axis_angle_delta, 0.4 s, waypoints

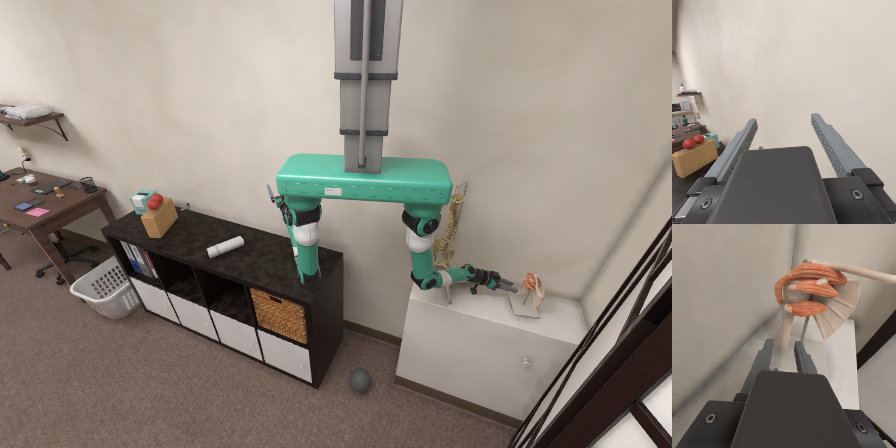R 182 -674 853, 12 -92 -37, -99 -13 0, 31. L 379 419 1191, 85 49 17, 50 -87 0, 80. Base. Camera -905 -45 1904, 81 12 -58, 14 -99 -1

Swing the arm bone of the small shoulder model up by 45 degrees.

right position: 0.6 -5.2 -2.6; rotation: 0.99 0.01 0.15 0.1; gripper: 3.1
left position: 0.0 0.0 0.0
base: 0.0 0.0 0.0
